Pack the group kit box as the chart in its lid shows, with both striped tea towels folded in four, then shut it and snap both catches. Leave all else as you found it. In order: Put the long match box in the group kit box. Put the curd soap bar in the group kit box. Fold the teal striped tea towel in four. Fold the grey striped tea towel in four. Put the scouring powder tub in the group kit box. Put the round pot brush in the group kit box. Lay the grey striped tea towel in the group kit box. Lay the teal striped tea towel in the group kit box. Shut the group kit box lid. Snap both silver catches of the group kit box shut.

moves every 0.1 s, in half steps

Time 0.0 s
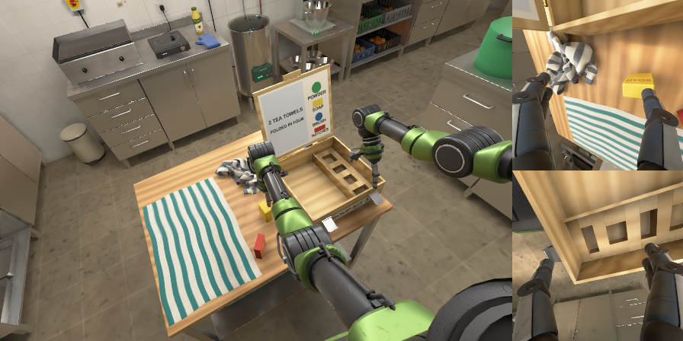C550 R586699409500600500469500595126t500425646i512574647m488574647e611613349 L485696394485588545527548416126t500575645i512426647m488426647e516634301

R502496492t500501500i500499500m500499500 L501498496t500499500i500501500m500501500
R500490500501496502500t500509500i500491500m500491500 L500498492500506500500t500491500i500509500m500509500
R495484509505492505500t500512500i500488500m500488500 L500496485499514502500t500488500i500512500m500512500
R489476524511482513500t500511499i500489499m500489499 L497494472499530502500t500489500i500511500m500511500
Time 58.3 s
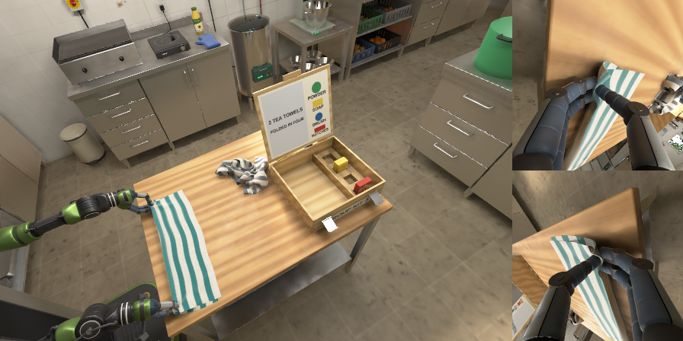C550 R405727294548584524417553483000t500497646i512510647m488509647e291673234 L352727399548584524561448560000t500505645i512494647m488492647e240677333

hold
hold
hold
R501498498
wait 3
Rt500516491i500487495m500488495 Lt500487493i500511495m500512495
Rt500501497i500499498m500500498 Lt500501497i500498498m500500498
Rt500482500i500515500m500516500 Lt500519500i500482500m500483500
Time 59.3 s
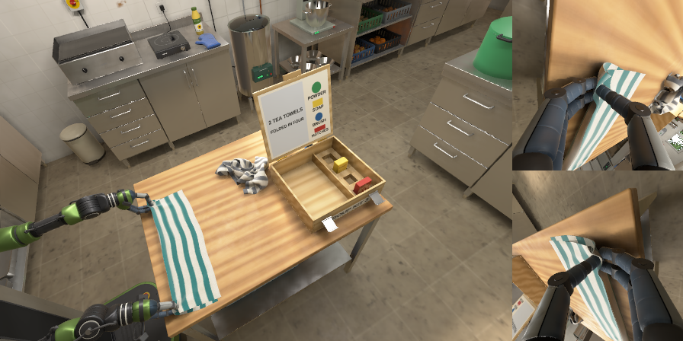C550 R405727294548584524417553483000t500495645i512511646m488510646e291673234 L352727399549584524560448560000t500507644i512492646m488490646e240677333

Rt500470500i500520500m500520500 Lt500527501i500475501m500481500
R501498498t500472500i500521500m500522500 Lt500526501i500477501m500478500
Rm500513500 Lt500514500
Rt500494499 Lt500505500i500490500m500493500
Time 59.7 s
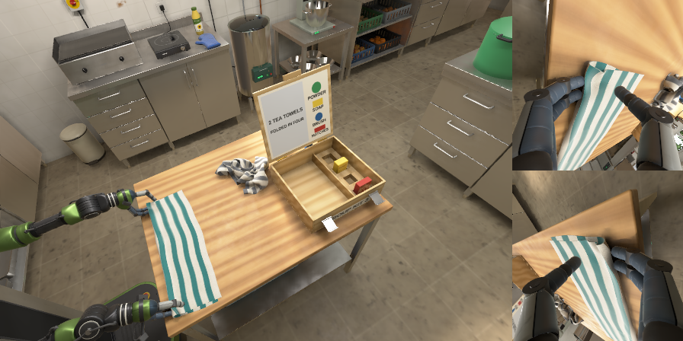C550 R405727293549584524417553483047t500466645i512528646m488532646e291673234 L352727399549584524560448560047t500534645i512473646m488468646e240677333

Rt500499500i500507501 Li500491501
Ri500508501 L498500499i500490501
Li500490501m500499500
R499500498i500509501m500502500 Li500489501
R497498497i500509502m500501500 L496498499
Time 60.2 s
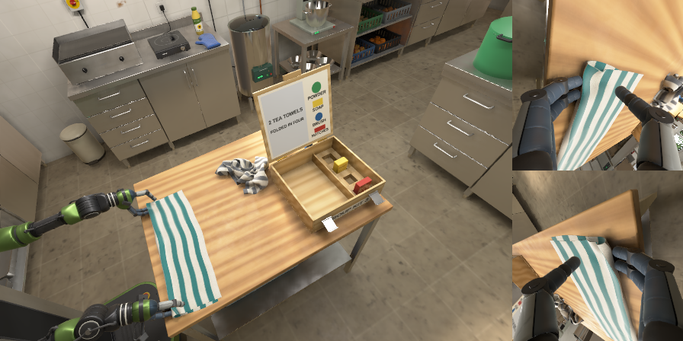C550 R405727293549584524417553483048t500466645i512530645m488533646e291673234 L352727399549584524560448560049t500534645i512470645m488467647e240677333

R495492496i500510502 L495494496i500489502
R489484495 L489486495
R489470495499502502500i500509501 L488474492499500502500i500491502
R491452495498502506500 L489458495496498505500
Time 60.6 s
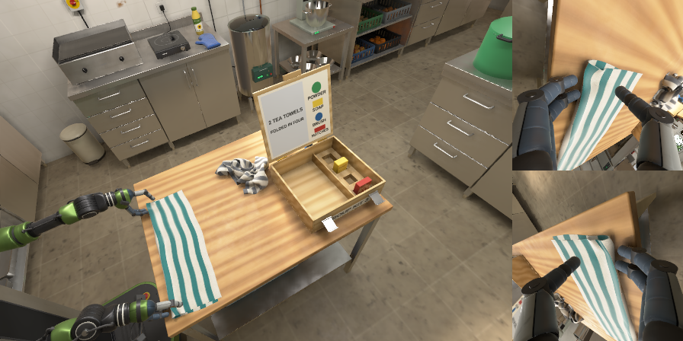C550 R404725293548584524417553483053t500466645i512538647m488533646e289673233 L351725398548584524561448560053t500534645i512461647m488467646e239676332

R501436498495502511500i500497499 L498440499495498511500i500501500
R515424506491500516500i500494499 L514426508491500516500i500506499
R534416520490500522500 L534418514490500522500i500507499
R549414539489498524500 L552414521487500523500
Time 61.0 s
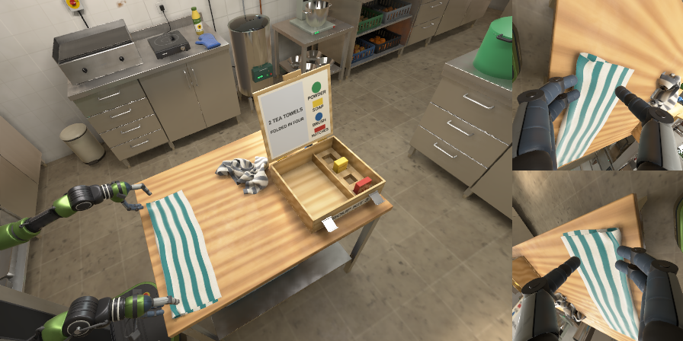C550 R406713293542589520413545482051t500466645i512535646m488533646e293675235 L352713399541589521564456563052t500534645i512464647m488467646e243678335

R561414556491498526500i500498500 L568416523487498525500
R568418577491498525500 L580418525488496522500
R574422593494500521500 L589424523488494520500i500501500
R576428608497500518500 L595428522489492516500
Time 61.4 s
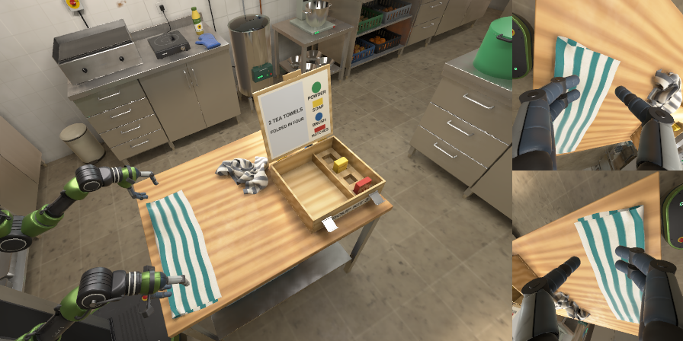C550 R417699305528595515407531479050t500466645i512533646m488533646e317682249 L365700403528595515568469567051t500534645i512466647m488467646e264682347

R577432617498500516500 L597430523492492514500
R576432623500498515500 L599432524492490512500
R577432625500498515500 L600432522492490512500
R578432623500498515500 L600432522492490512500
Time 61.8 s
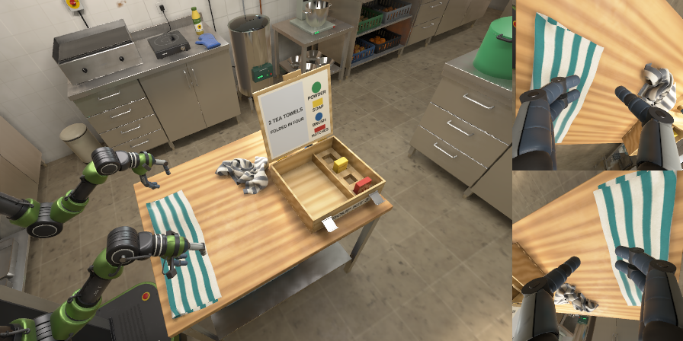C550 R430688326519597514405522478050t500466645i512533646m488533646e343680268 L382689407520597511566478572051t500534645i512467647m488467646e290679358

R578432623500500515500 L600432522492490512500
R578432623501500513500 L600432522493492510500
R578430623501500513500 L598432521493490510500
R578430623501498513500 L598432521493490510500
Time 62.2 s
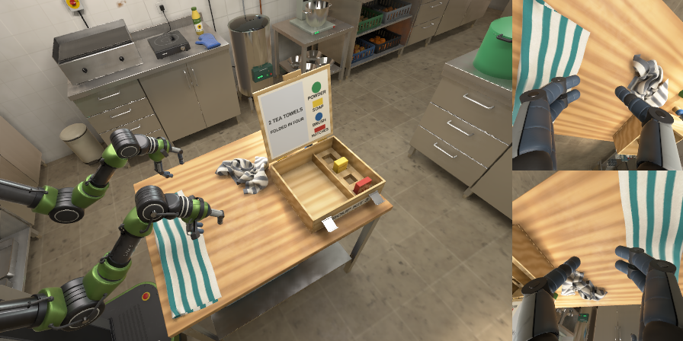C550 R444677348511598514403513478050t500466645i512533646m488533646e364668288 L399677411512599507563487576051t500534645i512467647m488467646e313669366

R576430623501498513500 L598432519493490510500
R578432621501498513500 L600432520493492510500
R575434617501500513500 L596434521493492510500
R568440606501500511500 L586440520493492510500
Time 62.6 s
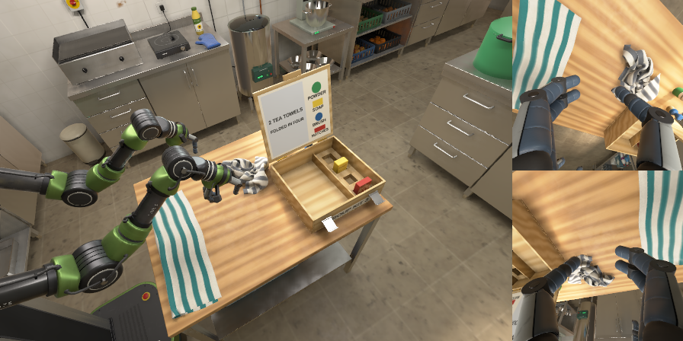C550 R458665369502599513403505477050t500466645i512533646m488533646e381646305 L417666415504600503560495580051t500534645i512467647m488467646e332653372

R556450590502500509500 L570450516493492509500
R540462565 L551462510
R526474540501500502500 L532472505499496502500
R512488518 L514484502
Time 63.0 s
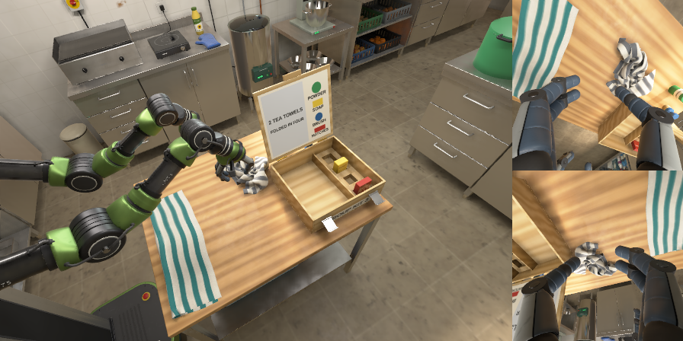C550 R466658383497599513403500477050t500466645i512533646m488533646e389626314 L427659418500600500557500582051t500534645i512467647m488467646e343639376

R503494505 L504492499
hold
hold
hold
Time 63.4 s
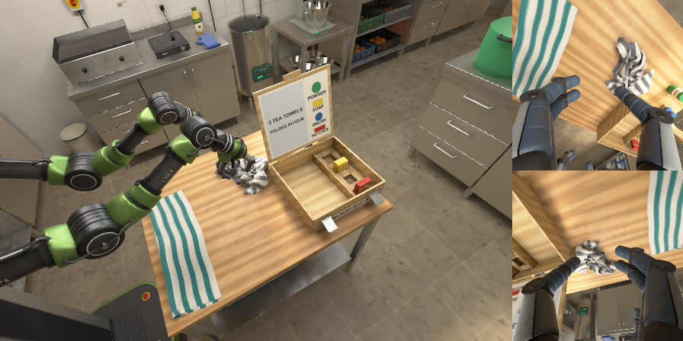C550 R466658384497599513403500477050t500466645i512533646m488533646e389624314 L428659418500600500556500583051t500534645i512467647m488467646e343638376

B501503500
B506512500
B513526501
B519539501
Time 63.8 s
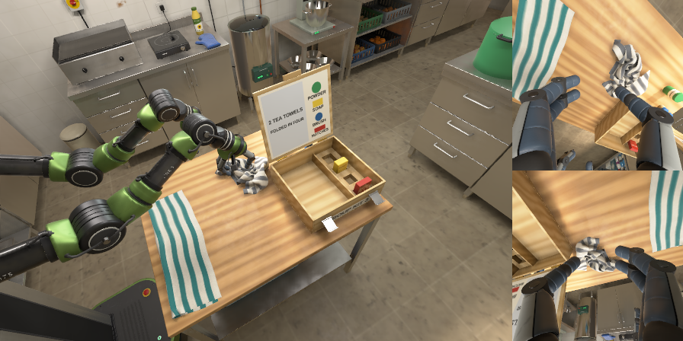C550 R466657389497599514403500477050t500466645i512533646m488533646e389624320 L428658424500600501556499583051t500534645i512467647m488467646e343637381

B522547502
B522547502
R495498503 B519540502
B513526501
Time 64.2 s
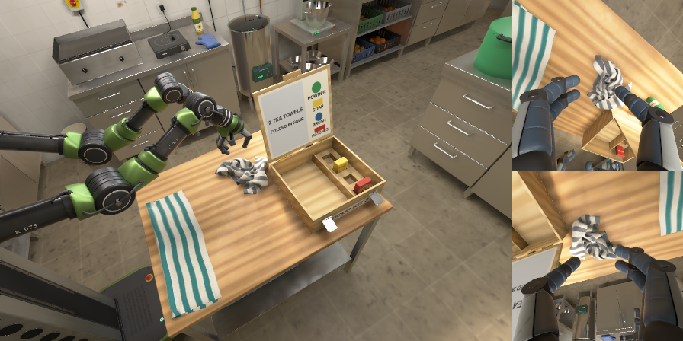C550 R462658415497599512403500476050t500466645i512533646m488533646e386624341 L424660449500600500556500583051t500534645i512467647m488467646e340638402

hold
hold
hold
hold
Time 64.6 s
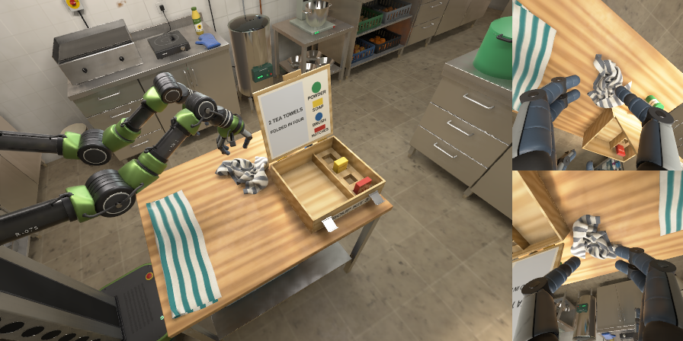C550 R463657411497599514403500477050t500466645i512533646m488533646e386625343 L425658445500600501556499583051t500534645i512467647m488467646e340638404

hold
hold
hold
hold
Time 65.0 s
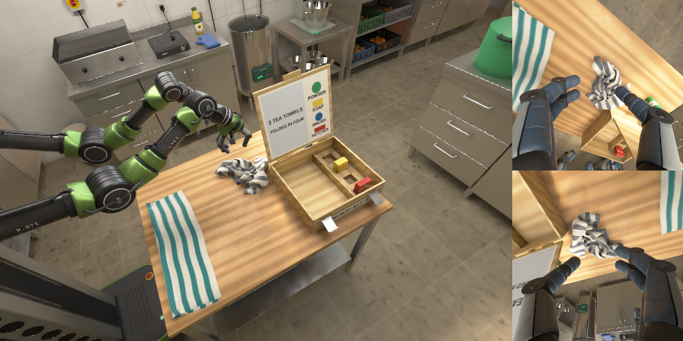C550 R463658415497599513403500476050t500466645i512533646m488533646e386624344 L424659449500600500556500583051t500534645i512467647m488467646e340637405

hold
hold
hold
hold
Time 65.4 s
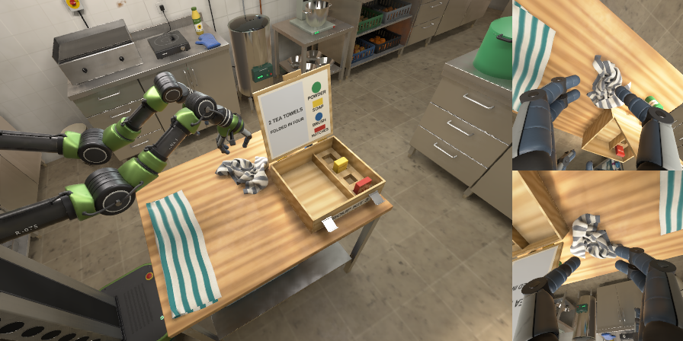C550 R463658413497599513403500477050t500466645i512533646m488533646e386624344 L424659447500600501556500583051t500534645i512467647m488467646e340638405

hold
R496502499 L498502501
R497508497e504504501 L496510499e501506502
R497522495e504516501 L497522497e502520501
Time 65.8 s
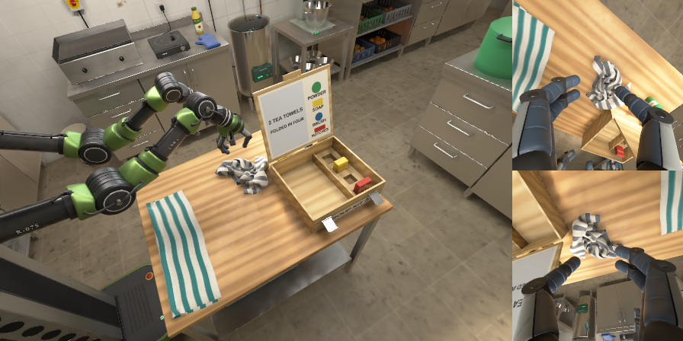C550 R463659414497599513403500476050t500466645i512533646m488533646e386624344 L424660448500600500556500583051t500534645i512467647m488467646e340638405

R497536497e503530503 L497536497e504534501
R497548497e503540503 L499548498e504542501
R498558499e502546501 L498558499e502550501
R498562499e502548501 L498562499e500552500
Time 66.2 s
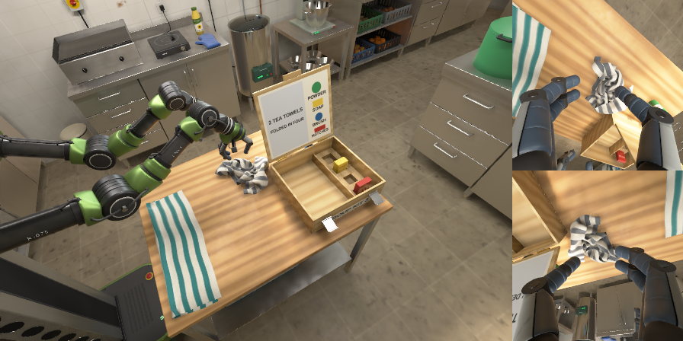C550 R463668414497599513403500477050t500466645i512533646m488533646e386632344 L424669448500600501556500583051t500534645i512467647m488467646e340646405

R496558499e502548501 L496558499e500552500
R497552497e502546501 L497554497e502548501
R497548497e504544501 L497548497e504546501
R497552497e504544501 L497552497e504548501
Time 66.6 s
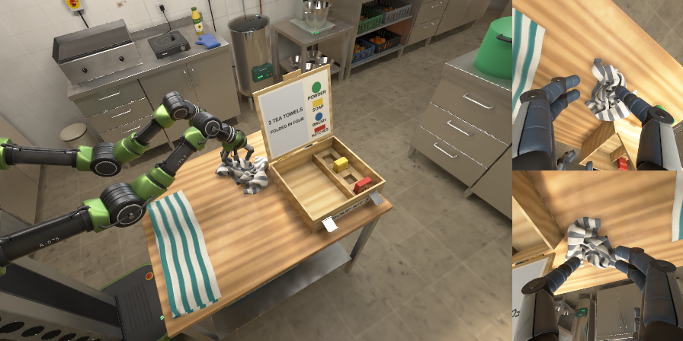C550 R463677414497599513403500476050t500466645i512533646m488533646e386641344 L424678447500600501556500583051t500534645i512467647m488467646e339655405

R497550497e504544501 L498550499e503546503
R497552497e504544501 L498550499e503546503
R499548498e503542503 L498546499e503544503
R499548498e503542503 L497548497e503546503
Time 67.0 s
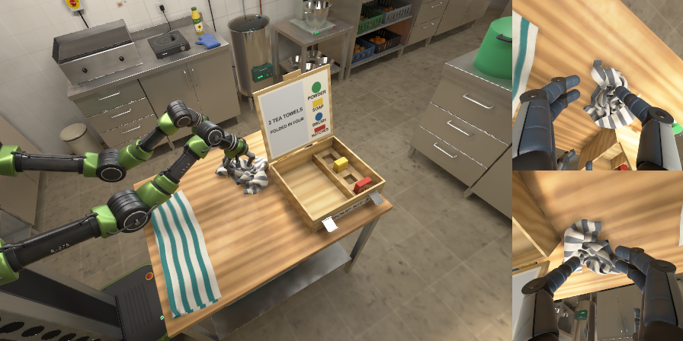C550 R463686414497599513403500476050t500466645i512533646m488533646e386650344 L424687448500600500556500583051t500534645i512467647m488467646e339664405

R496548499e503542503 L497548497e504546501
R496548499e503542503 L499550498e504546501
R496550499e503544503 L498550499e503546503
R499550498e504544501 L498550499e503548503
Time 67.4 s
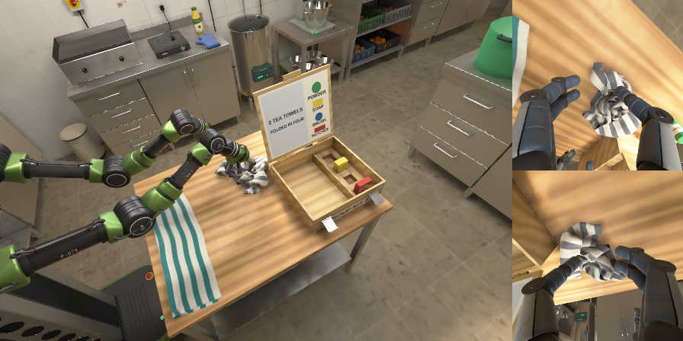C550 R463695414497599513403500477050t500466645i512533646m488533646e386659344 L424696447500600501556500583051t500534645i512467647m488467646e339673405

R499552498e504546501 L498552499e501550502
R497552497e504546501 L498552499e501550502
R497546497e504544501 L498548499e503546503
R497536497e503540503 L496538499e505542504
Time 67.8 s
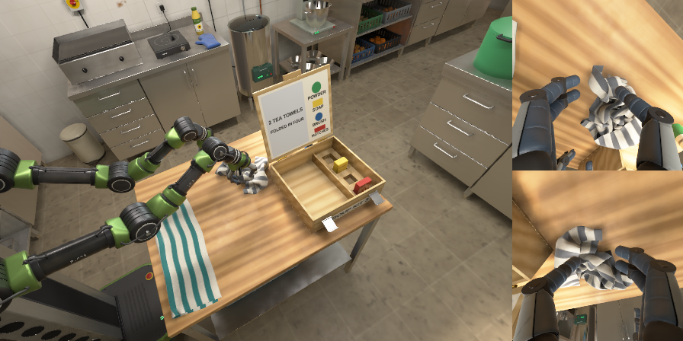C550 R463704414497599513403500477050t500466645i512533646m488533646e386668344 L424705448500600500556500583051t500534645i512467647m488467646e339682405

R496524499e503526503 L496524499e505530504
hold
L499502498
hold
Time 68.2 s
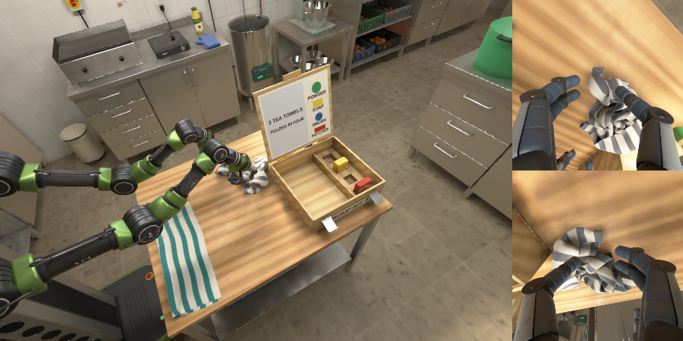C550 R463706414497599513403500476050t500466645i512533646m488533646e386673344 L424707448500600500556500583051t500534645i512467647m488467646e340686405

hold
R499500498
hold
R499502498 L498502499
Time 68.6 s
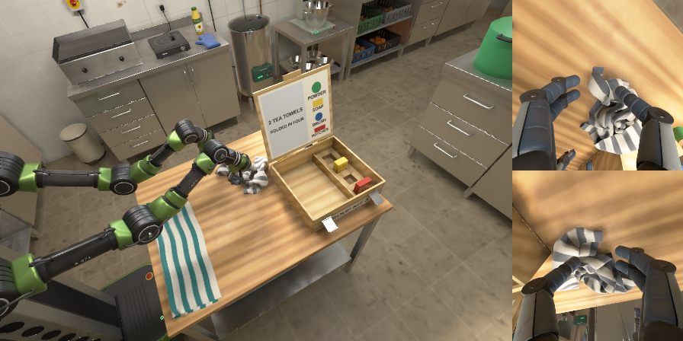C550 R463707414497599513403500477050t500466645i512533646m488533646e386672344 L424708447500600500556500583051t500534645i512467647m488467646e340686405

R498512499498500499500 L498510499
R496526499 L498522499
R496544501494500498500 L499540498
R495560503492498498500 L501554498
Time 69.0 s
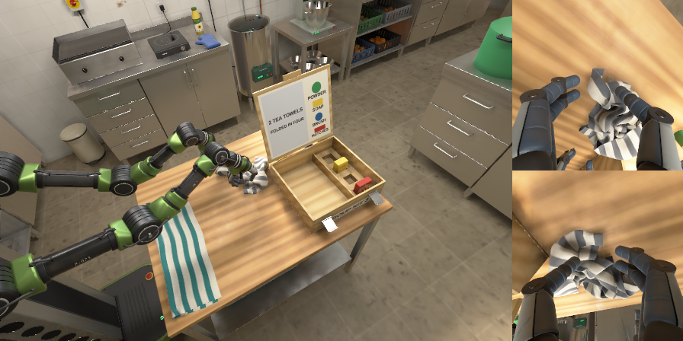C550 R463712414497599511403500476050t500466645i512533646m488533646e386673344 L424712447500600500556500583051t500534645i512467647m488467646e339688405

R495568503492498498500 L501562498
R495568503494498498500 L500562500
R496564501496500499500 L499560498
R496558501496500499500 L499554498
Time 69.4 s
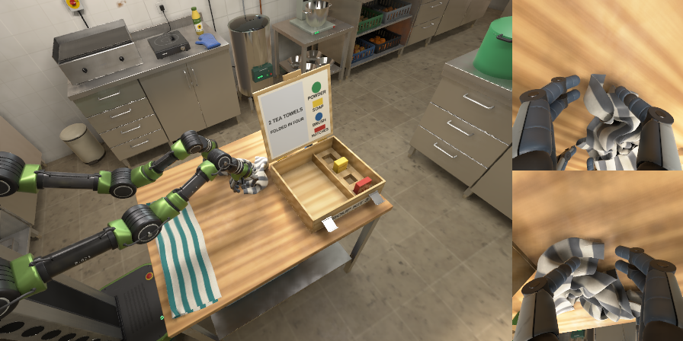C550 R462724415498600507403500476050t500466645i512533646m488533646e385673345 L425723448500600500556500583051t500534645i512467647m488467646e337691404

R496550499 L499548498
R496542499 L498542499
R499534498 L498532499
R499524498 L498524499
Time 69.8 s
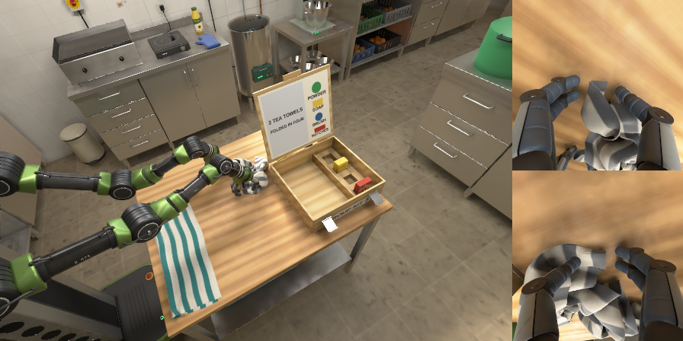C550 R463730415498600507403500476049t500467645i512534646m488533646e385672346 L425730447500600500556500583051t500534645i512467647m488467646e336693403

R497518497 L498514499
R495514496 L498510499
R495510496t500498501 L500508500
Ri500500501 L500506500
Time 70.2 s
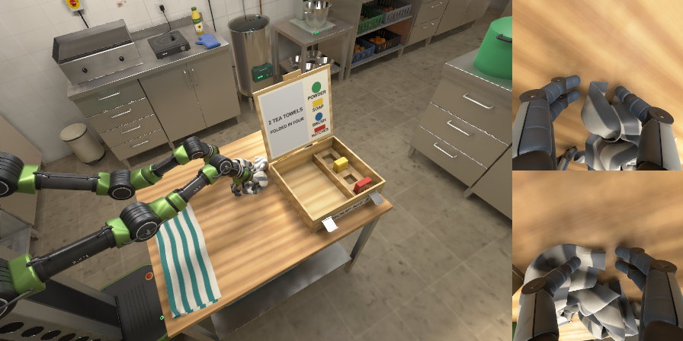C550 R462730415499600507403500476049t500467645i512533646m488533646e385671346 L425730447500600500556500583050t500534645i512467646m488467646e336693403

R497508497
Ri500500501 L498504499m500499501
R497506497
Ri500500501 L498502499
Rt500497500
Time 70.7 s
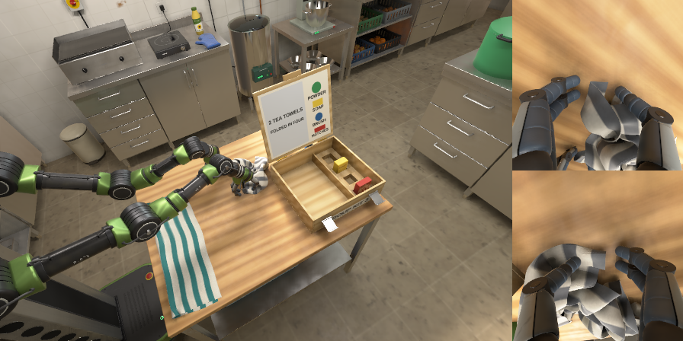C550 R463730415499600507403500476050t500466645i512533647m488533646e385671346 L425730447500600500556500583050t500534645i512467647m488467647e336693403

L498504499500500500500
hold
Rt500498501
Rt500499501
Rt500504500i500495500m500495500 Lt500495500i500505500m500505500
Rt500505500 L498502499
R495506495t500505500 Lt500495500
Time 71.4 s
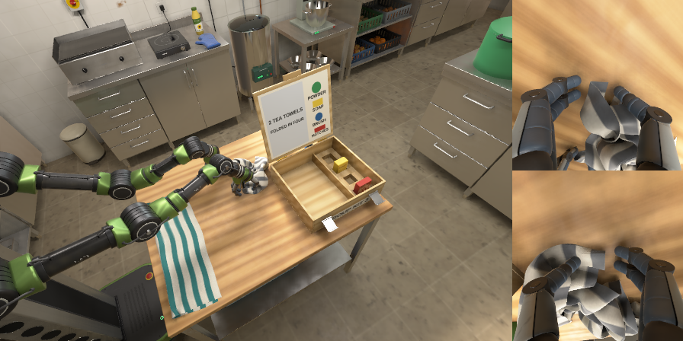C550 R463730415499600507403500476047t500467646i512532647m488530646e385671346 L425730447500600500556500583045t500531646i512469647m488469647e336693404

Rt500505500i500495500m500495500 Lt500495500i500505500m500505500
Rt500505500i500495500 Lt500495500i500505500m500505500
Rt500505500i500495500m500496500 Lt500495500i500505500m500505500
Rt500505500i500495500m500496500 Lt500495500i500505500m500505500
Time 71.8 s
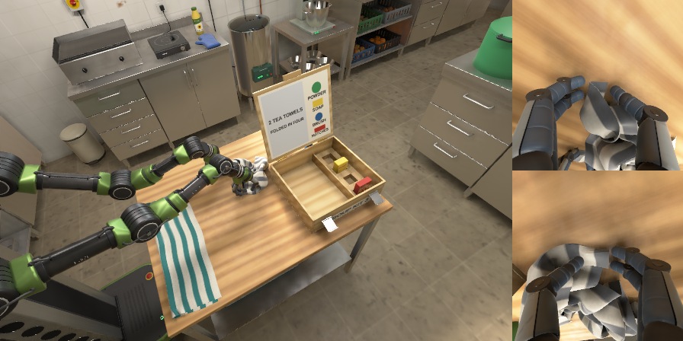C550 R463730415499600507403500476037t500472646i512527647m488525646e385672346 L425730447500600500556500583035t500526646i512475647m488473647e335693403

Rt500505500i500495500m500496500 Lt500495500i500505500m500505500
Rt500505500i500495500m500496500 Lt500495500i500505500m500505500
R495504496t500505500i500495500m500496500 Lt500495500i500505500m500505500
Rt500505500i500495500m500496500 Lt500495500i500505500m500505500
